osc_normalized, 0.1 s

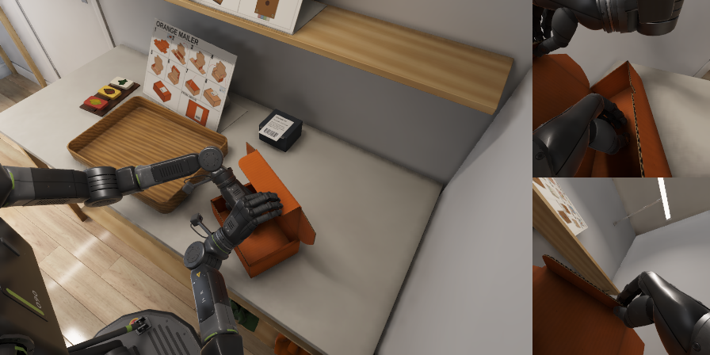R 563 -61 222, 99 -11 -10, 10 -1 100, 0, tips 15 40 124, 20 52 125, 4 52 124, -13 52 122, -27 54 109. L 527 26 21, 4 -21 -98, -11 97 -21, 14, tips 14 -32 124, 21 -62 125, 4 -62 125, -13 -62 121, -27 -64 109. Base. Camera 267 -421 894, 38 49 -78, 80 -60 1

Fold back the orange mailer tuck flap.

[0.000, -0.003, -0.002, 0.000, 0.000, 0.000, 1.00, 0.000, 0.000, 0.000, 0.000, 0.000, 0.000, 0.000, 0.000, 0.000, 0.000, 0.000, 0.000, 0.000, 0.000, 0.000, 0.000, 0.000, 0.000, 0.000, 0.000, 0.000, 0.35, 0.000, 0.000, 0.000, 0.000, 0.000, 0.000, 0.000, 0.000, 0.000, 0.000, 0.000, 0.000, 0.000, 0.000, 0.000, 0.000, 0.000, 0.000]
